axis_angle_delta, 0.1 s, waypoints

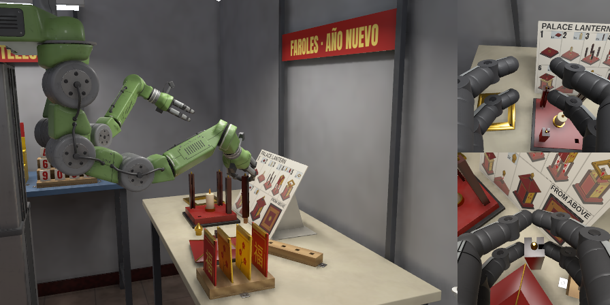R 643 51 250, 52 56 -64, 73 -68 0, 0, tips 18 -8 146, 18 6 146, -18 16 146, -18 -16 146. L 546 451 434, 87 0 -50, 0 -100 0, 29, tips 18 22 147, 18 -22 147, -18 -23 147, -18 23 146. Base. Camera 76 -1325 576, 34 93 -17, 94 -35 -2

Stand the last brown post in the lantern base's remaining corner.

right position: -4.2 8.8 -0.2; rotation: 0.01 0.03 1.00 15.3; thumb: 0.0 0.2 -0.1; index: 0.0 -0.3 -0.1; middle: 0.0 -0.6 -0.2; ring: 0.0 0.5 -0.2
left position: 0.0 0.0 0.0; rotation: 0.47 -0.81 -0.34 0.2; thumb: 0.0 0.0 0.0; index: 0.0 0.0 -0.1; middle: 0.0 0.0 0.0; ring: 0.0 0.1 0.0
base: 0.0 0.0 0.0
